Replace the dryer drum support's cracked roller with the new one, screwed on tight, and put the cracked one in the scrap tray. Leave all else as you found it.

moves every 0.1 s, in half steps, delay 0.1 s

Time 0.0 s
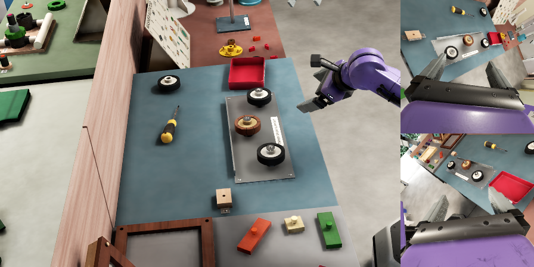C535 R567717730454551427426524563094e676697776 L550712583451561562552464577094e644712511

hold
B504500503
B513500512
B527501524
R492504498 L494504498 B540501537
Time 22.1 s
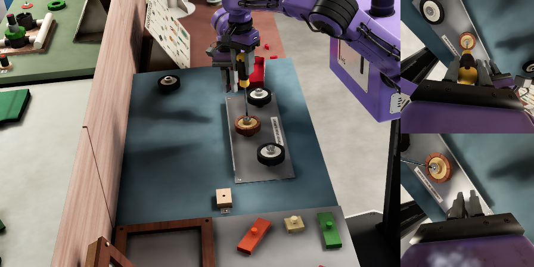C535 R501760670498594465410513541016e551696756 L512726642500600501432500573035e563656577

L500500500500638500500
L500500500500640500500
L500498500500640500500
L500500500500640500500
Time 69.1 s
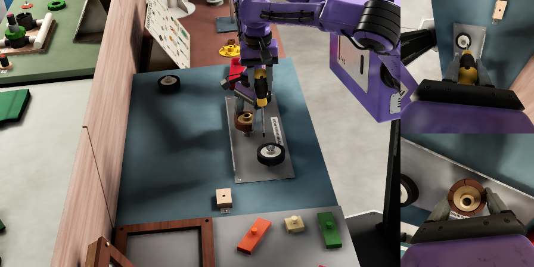C535 R511770642484598489444500583079e526683724 L521717601500600500400500506035e582650543

R500412504500502500500
R494426538500512500500
R485446575500524500500
R478470611500538500500
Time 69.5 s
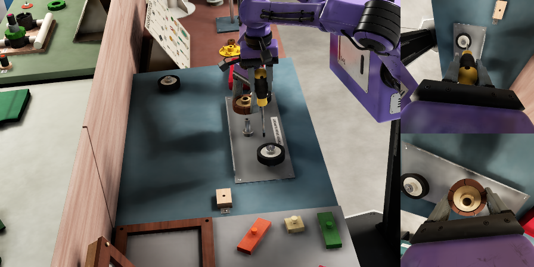C535 R511756645483598490447500585079e531677728 L521717601500600500400500506035e582650543

R475488627500544500500
R474500634502548499500
R474504634503548501500
R477504635503548501500
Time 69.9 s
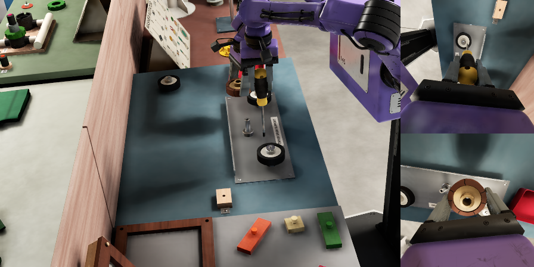C535 R506753666481598493470501595079e542681745 L521717601500600500400500506035e582650543

R482506636503548501500
R494506636502548499500
R506506634502548499500
R525506630502546499500e606650542
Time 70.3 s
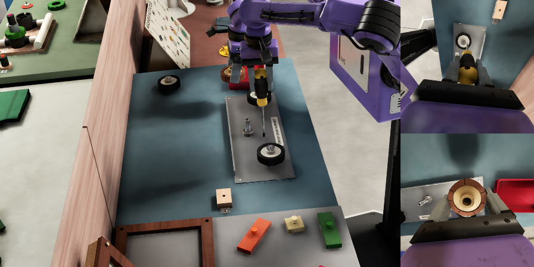C535 R504754689480598499497501600079e557695759 L521717601500600500400500506035e582650543

R539508627503544501500e617650524
R550512626503544501500
R556518624504544500500
R553532619503542498500
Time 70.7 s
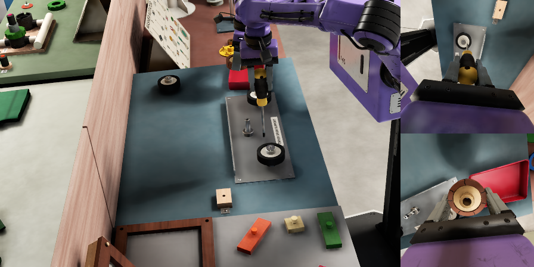C535 R510755710480598503523502597079e577720765 L521717601500600500400500506035e582650543

R544546608503538498500
R529552585503528498500
R517546559502520499500
R507528533
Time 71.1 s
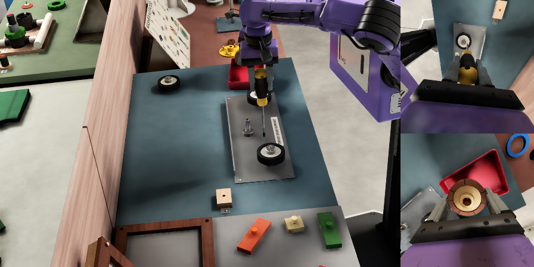C535 R517763727482598508542500591079e596732762 L522717601500600500400500506035e582650543

hold
hold
hold
R500510500
R500520500
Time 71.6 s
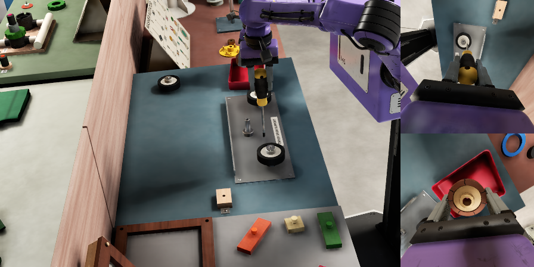C535 R517765730482598509545500589079e600733761 L521717601500600500400500506035e582650543

R500540500
R502550499
R502554499
R502548499
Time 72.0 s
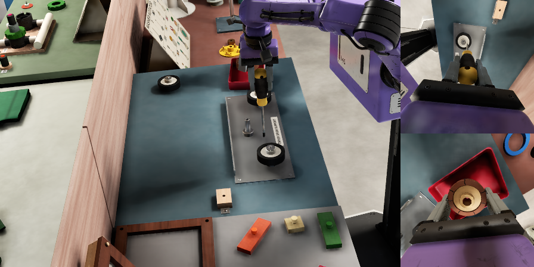C535 R517771730483598509545500589079e602735760 L521717601500600500400500506035e582650543

R500534500
R500522500
hold
R500504500500500500512
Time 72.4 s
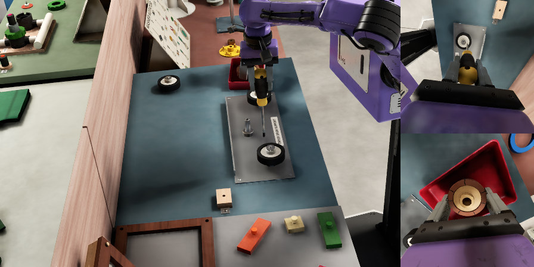C535 R517778730482598509545500589079e603736759 L521717601500600500400500506035e582650543

hold
hold
hold
hold
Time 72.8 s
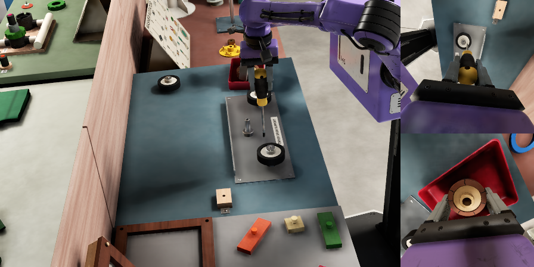C535 R517778730482598509545500589087e603737758 L521717601500600500400500506035e582650543

hold
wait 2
R502482499
R502462499
R500430500
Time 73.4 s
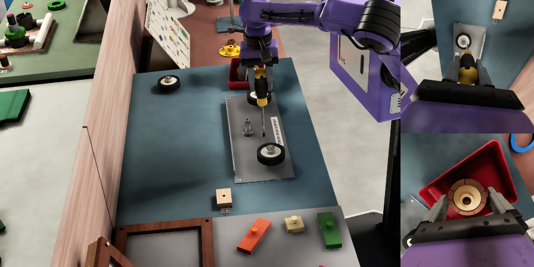C535 R517777730482598509545500589091e603736759 L521717601500600500400500506035e582650543

R496414500500500500504
R474426499501498502500
R449450494502494503500
R428474494503492505500
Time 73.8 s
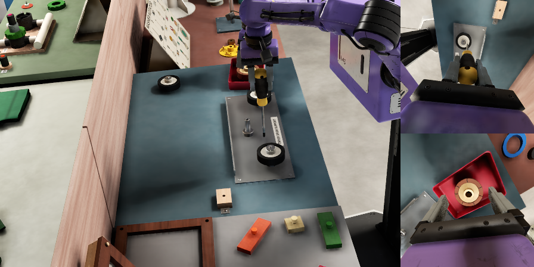C535 R515764730482598509544500590094e599732761 L522717601500600500400500506035e582650543

R419482495503490505500
R400488494504490507500
R383494492502488508500
R368500489503486510500
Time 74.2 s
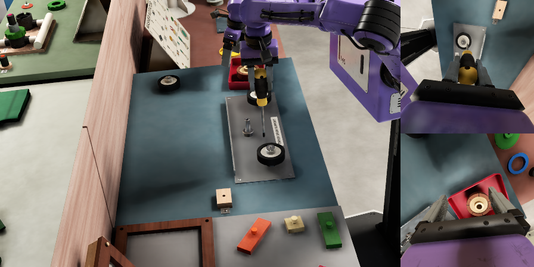C535 R501761729478597510539500592094e586727764 L521717601500600500400500506035e582650543

R362502490501484511500
R362502490502484512500
R363502492502486512500
R365504493502486512500
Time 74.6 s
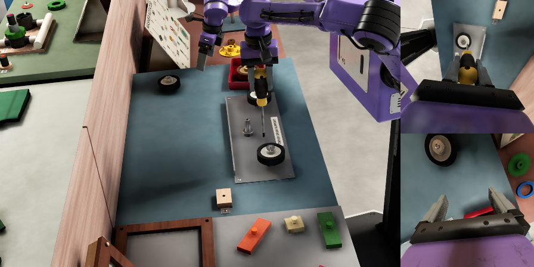C535 R477762727473596509531500595094e568711764 L521717601500600500400500506035e582650543

R366508490501486511500
R377516489501488511500
R390524488502490508500
R420526492501492506500
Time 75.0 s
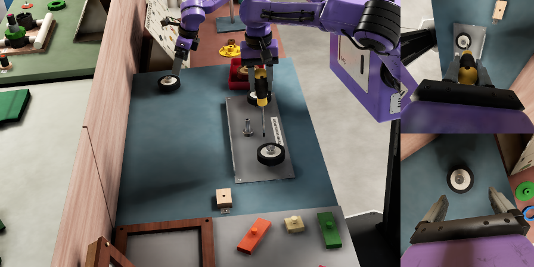C535 R455763726467594509524499597094e550690754 L521717601500600500400500506035e582650543

R446522494
R473514497
hold
hold
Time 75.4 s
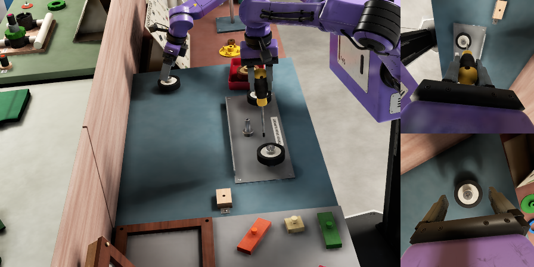C535 R446767725466594508521499598094e541688746 L521717601500600500400500506035e582650543

hold
R500506500
R500514500
R500530500
R500542500
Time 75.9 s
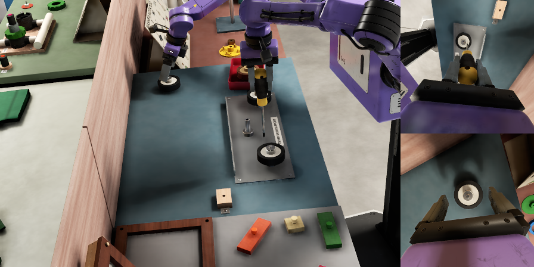C535 R446768725465593508521500598094e540689746 L521717601500600500400500506035e582650543

R500550500
R500550500
R501540502
R501530502
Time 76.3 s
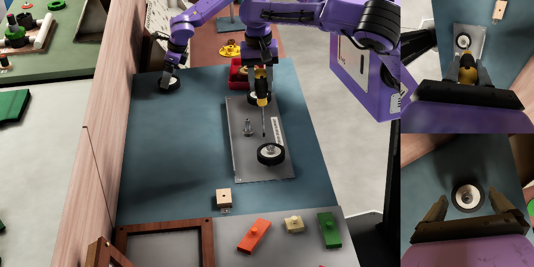C535 R446775725465593508521500598094e538691745 L521717601500600500400500506035e582650543

hold
hold
hold
R502500499500500500460
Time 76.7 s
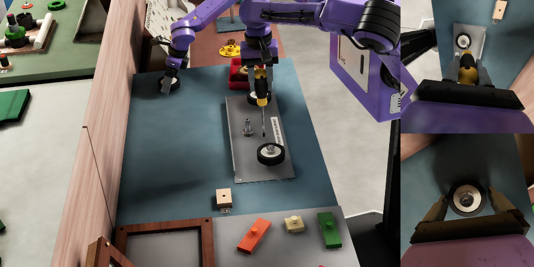C535 R446779725465593508521500598094e537693745 L521717601500600500400500506035e582650543

R502500499500500500460
R500500500500500500460
R500500500500500500490
R500500500500500500490
R500500500500500500490
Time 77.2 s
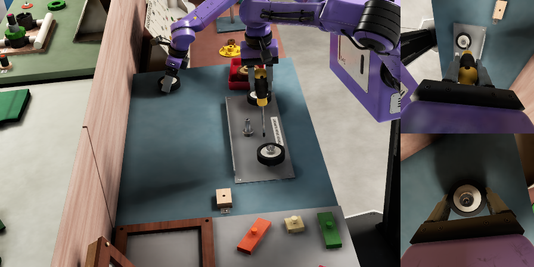C535 R446779725465593508521500598079e537693745 L521717601500600500400500506035e582650543

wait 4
R500484500
R504466495
R519434476
R538412453
R555404430500494500500
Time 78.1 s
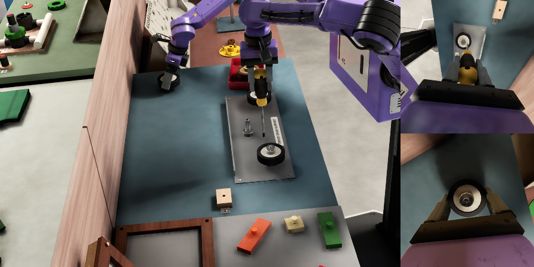C535 R446775724465593508521500598079e539691746 L521717601500600500400500506035e582650543

R564412418500488500500
R572436407500478500500
R577458400500472500500
R581478395499468498500
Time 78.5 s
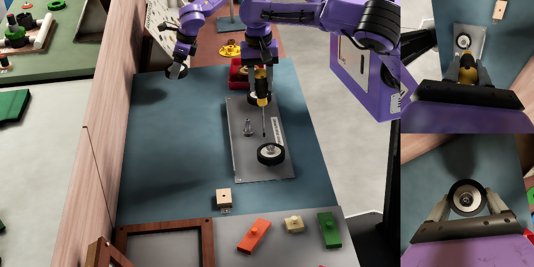C535 R456760711464593506515500599079e546686750 L522717601500600500400500506035e582650543

R584488391499466498500
R587494389499466498500
R587496389500466500500
R587498389500466500500
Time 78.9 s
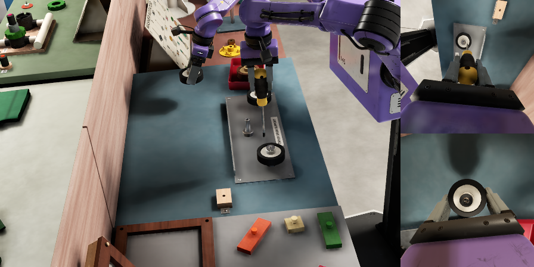C535 R470757693464593499496500600079e548684751 L521717601500600500400500506035e582650543

R586498388500464500500
R588498387499464498500
R589498388499464498500
R589496388499466498500
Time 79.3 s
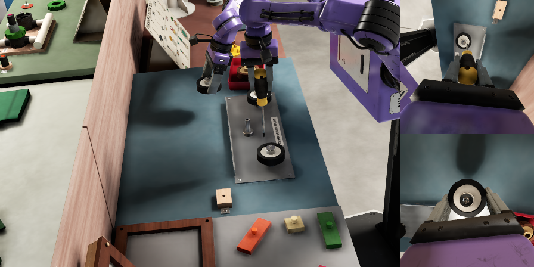C535 R485756675464593492476499597079e546680748 L521717601500600500400500506035e582650543

R587496389497466499500
R587500389497466499500
R583504394499466498500
R573516409500470500500
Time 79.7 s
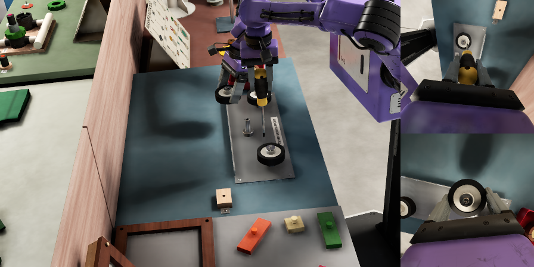C535 R500756656467593485458499591079e540675739 L521717601500600500400500506035e582650543

R558526428500476500500
R536532454
R520528478497492499500
R508518493
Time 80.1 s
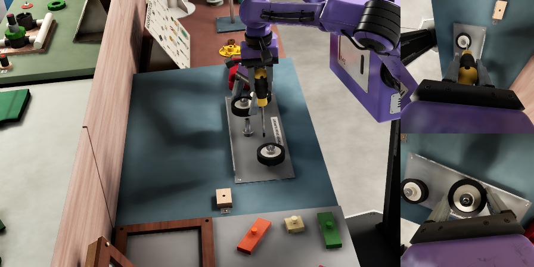C535 R510760643469593481445499583079e534672729 L521717601500600500400500506035e582650543

hold
R502502499
hold
hold
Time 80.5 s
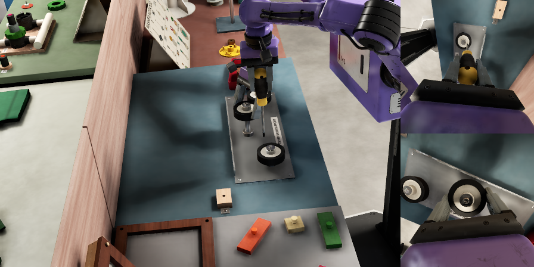C535 R511762642470593479443500583079e533673728 L521717601500600500400500506035e582650543

R500506500
R500510500
R500514500502500499500
R499512498
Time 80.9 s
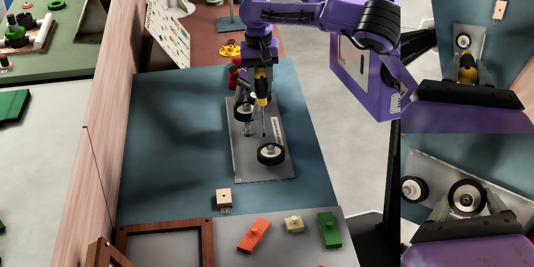C535 R511763642470593480443500582079e532674728 L521717601500600500400500506035e582650543

R499512498
R500512500
R500510500
hold
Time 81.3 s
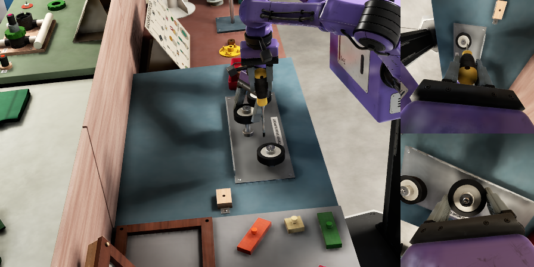C535 R511765642470593481444499583079e531674726 L522717601500600500400500506035e582650543

hold
hold
hold
hold
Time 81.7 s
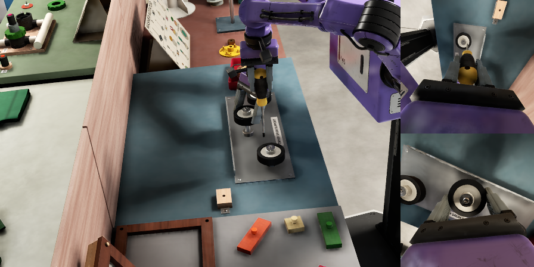C535 R511766642471594480443500582079e531675726 L521717601500600500400500506035e582650543

R500504500
R500510500
R500522500
R500530500
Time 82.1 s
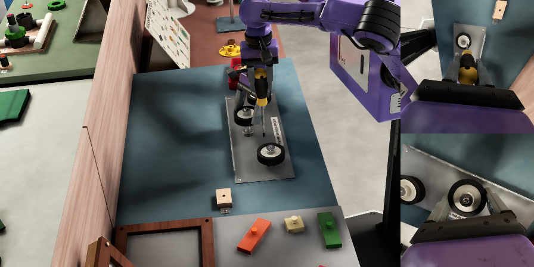C535 R511767642470593480443500582079e531675726 L521717601500600500400500506035e582650543

R500534500
R500534500
R500526500
R500520500
